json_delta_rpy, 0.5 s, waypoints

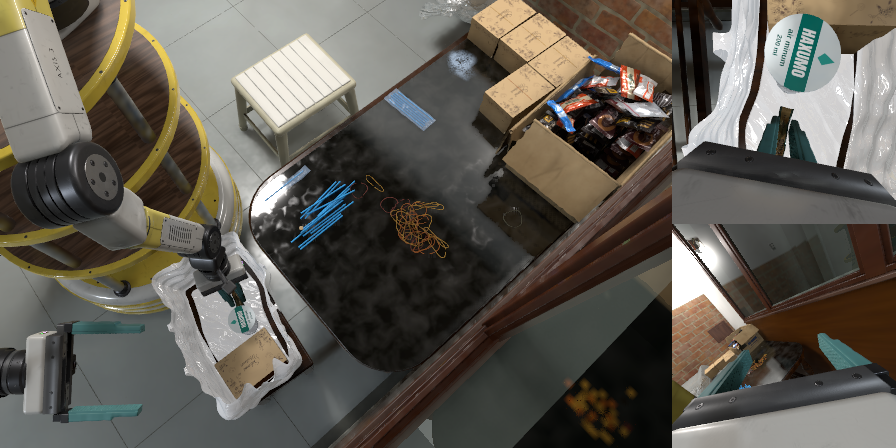R 598 -94 725, 61 78 -14, 72 -62 -32, 110. L 468 75 305, 25 -7 -97, -28 -96 0, 18. Camera 856 114 1452, -31 23 -92, 64 77 -2

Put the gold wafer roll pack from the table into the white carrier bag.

{"right": {"position": {"x": 0.0, "y": 0.2, "z": 0.1}, "rotation": {"roll": -0.1, "pitch": 0.0, "yaw": 0.0}}, "left": {"position": {"x": 0.0, "y": 0.0, "z": 0.3}, "rotation": {"roll": -0.1, "pitch": 0.1, "yaw": 0.3}, "grip": 0.30}}
